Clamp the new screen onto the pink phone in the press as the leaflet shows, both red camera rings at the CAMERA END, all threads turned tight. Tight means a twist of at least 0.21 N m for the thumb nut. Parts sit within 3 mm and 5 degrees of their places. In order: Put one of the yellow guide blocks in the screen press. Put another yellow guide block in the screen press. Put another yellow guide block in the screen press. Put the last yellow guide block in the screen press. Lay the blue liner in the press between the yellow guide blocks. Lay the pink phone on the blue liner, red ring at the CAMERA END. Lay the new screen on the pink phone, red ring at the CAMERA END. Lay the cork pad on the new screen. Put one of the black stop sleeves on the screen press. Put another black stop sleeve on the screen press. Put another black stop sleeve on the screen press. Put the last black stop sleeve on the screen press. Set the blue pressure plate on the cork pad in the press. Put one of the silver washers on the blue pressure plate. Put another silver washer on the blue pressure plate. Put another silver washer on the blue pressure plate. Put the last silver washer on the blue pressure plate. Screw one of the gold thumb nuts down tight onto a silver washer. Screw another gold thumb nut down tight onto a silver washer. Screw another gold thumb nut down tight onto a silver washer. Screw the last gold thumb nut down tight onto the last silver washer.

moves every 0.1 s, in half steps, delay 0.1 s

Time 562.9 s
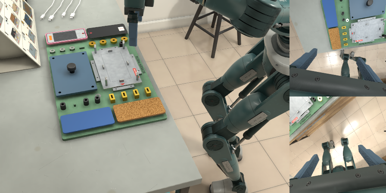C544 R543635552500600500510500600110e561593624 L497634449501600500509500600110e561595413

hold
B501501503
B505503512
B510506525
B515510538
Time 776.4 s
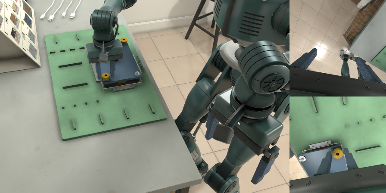C544 R472694473499600500406499465034e484657545 L545634347501600500441500581110e617593362

R500508500500386500500
R500508500500384500500
R500508500500384500500
R499506502500382500500
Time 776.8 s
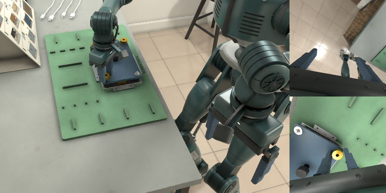C544 R471696473499600500472500404034e482653546 L545634347501600500441500581110e617593362

R499504502500384500500
R500502500500384500500
R500500500500382500500
R500500500500384500500
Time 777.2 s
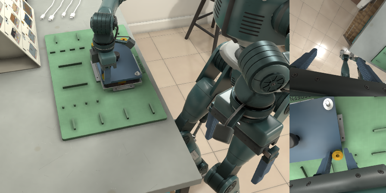C544 R471696473499600500544500410034e481650547 L545634347501600500441500581110e617593362

R500500500500384500500
R500500500500384500500
R500498500500384500500
R500500500500382500500
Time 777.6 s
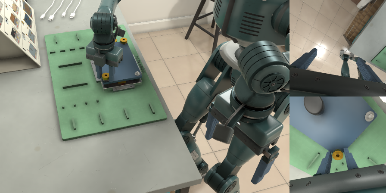C544 R471696473499600500599501483034e480647547 L545634347501600500441500581110e617593362

R500500500500382500500
R500500500500384500500
R500500500500384500500
R500500500500384500500
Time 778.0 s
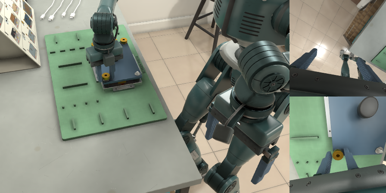C544 R471696473499600500578501563034e479644548 L545634347501600500441500581110e617593362

R500500500500384500500
R500500500500382500500
R500500500500382500500
R500500500500384500500
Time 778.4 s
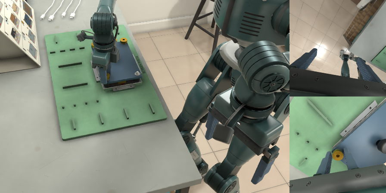C544 R472696473499600500514500599034e479642548 L545634347501600500441500581110e617593362

R500500500502384501500
R500500500502384501500
R500500500500384500500
R499500502500408500500
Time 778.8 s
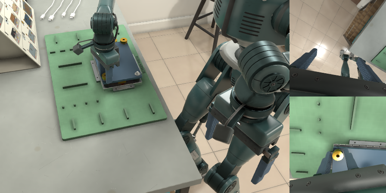C544 R471696473499600500428499570034e478640548 L545634347501600500441500581110e617593362

R500500500500452500500
R500500500
hold
hold
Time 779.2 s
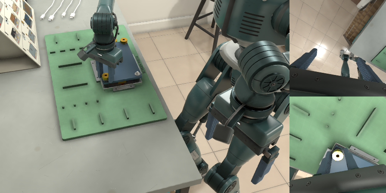C544 R471696473499600500415499553034e478640548 L545634347501600500441500581110e617593362

R500500500500500500466
hold
R502500501
hold
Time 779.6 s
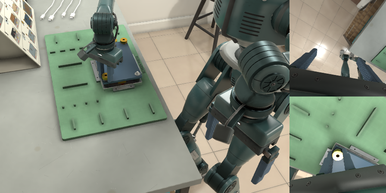C544 R472696473499600500415500553025e478640548 L545634347501600500441500581110e617593362

R500500500500526500500
R500500500500572500500
R500500500500604500500
R500500500500614500500
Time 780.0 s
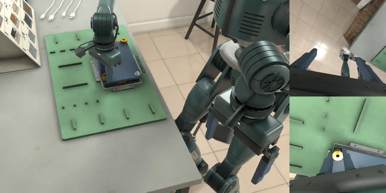C544 R472696473499600500445500583025e478641548 L545634347501600500441500581110e617593362

R500500500500618500500e500502500
R500500500500618500500
R500500500500618500500
R500500500500618500500
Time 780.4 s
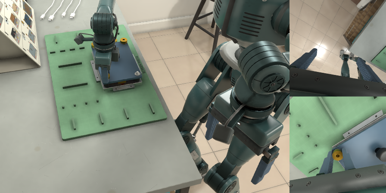C544 R472696473499600500515500599025e478641548 L545634347501600500441500581110e617593362

R500500500500618500500
R500500500500616500500
R500500500500616500500
R500500500500616500500
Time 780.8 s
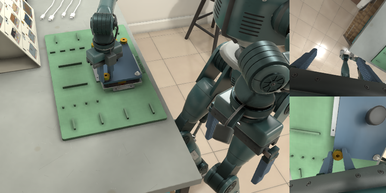C544 R472697473500600500584500554025e479644547 L545634347501600500441500581110e617593362

R500500500499616502500
R500500500499618502500
R500500500500616500500
R500500500500616500500
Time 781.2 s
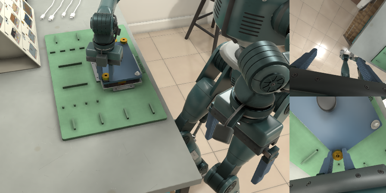C544 R472697473500600500593500463025e480647547 L545634347501600500441500581110e617593362

R500500500499616502500
R501500498499618502500
R501500498500616500500
R501500498500616500500
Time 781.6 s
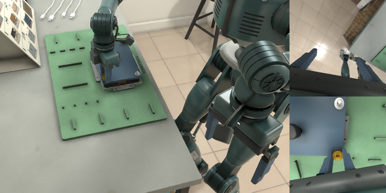C544 R472697473500600500543500410025e481649547 L545634347501600500441500581110e617593362

R501500498500618500500
R501500498500618500500
R501500498499616502500
R501500498499616502500
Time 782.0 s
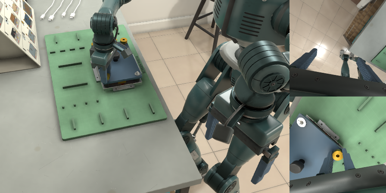C544 R472697473499600500452500413025e483654546 L545634347501600500441500581110e617593362

R501500498500616500500
R501498498498616499500
R501498498498592499500
R501498498500546500500
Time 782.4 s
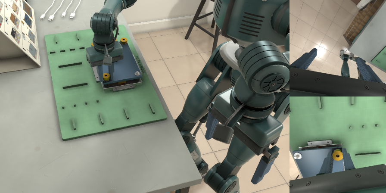C544 R472697473500600500406500466025e484657545 L545634347501600500441500581110e617593362

R501498498500514500500
hold
hold
R501498498500500500510
R501498498500500500509
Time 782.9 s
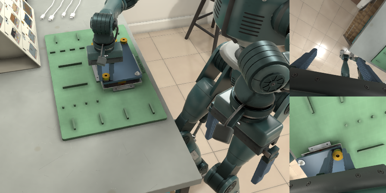C544 R472697473500600500402500478025e485658545 L545634347501600500441500581110e617593362

hold
hold
R500502500500474500500
R500500500500428500500
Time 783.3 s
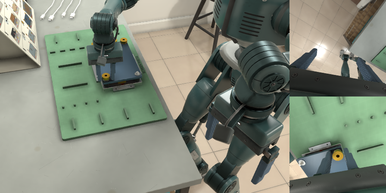C544 R472696473500600500402500478034e485658545 L545634347501600500441500581110e617593362

R499500502500396500500
R499498502500386500500
R500500500500382500500
R500498500500382500500
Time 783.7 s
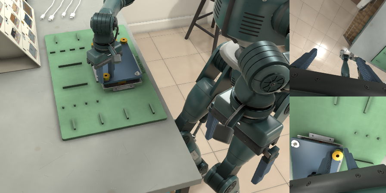C544 R472697473499600500435500424034e483655546 L545634347501600500441500581110e617593362

R500500500500384500500
R500500500500384500500
R500500500500384500500
R499500502500382500500
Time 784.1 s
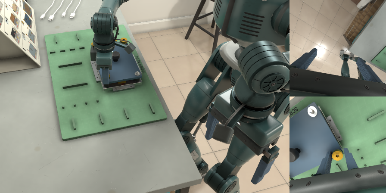C544 R472696473499600500513500401034e481651547 L545634347501600500441500581110e617593362

R500500500500384500500
R500500500500384500500
R500500500500384500500
R500500500500382500500
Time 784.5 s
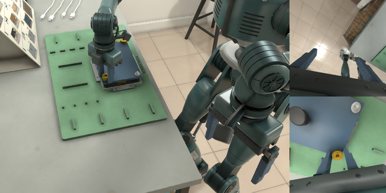C544 R472696473499600500583501444034e480648547 L545634347501600500441500581110e617593362

R500500500500382500500
R500500500500382500500
R500500500500384500500
R500500500500384500500
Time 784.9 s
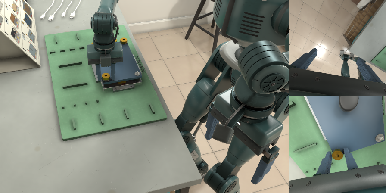C544 R472696473499600500597501526034e479645548 L545634347501600500441500581110e617593362

R499500502500384500500
R500500500500384500500
R500498500500384500500
R500500500502382501500
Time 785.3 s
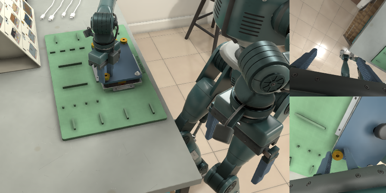C544 R472696473499600499545501589034e479643548 L545634347501600500441500581110e617593362

R500500500502384501500
R500500500500382500500
R500500500500382500500
R500500500500384500500
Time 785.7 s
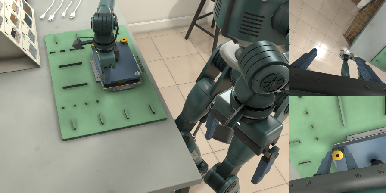C544 R472696473499600500463500593034e478641548 L545634347501600500441500581110e617593362

R500500500500408500500
R500500500500454500500
hold
R500500500
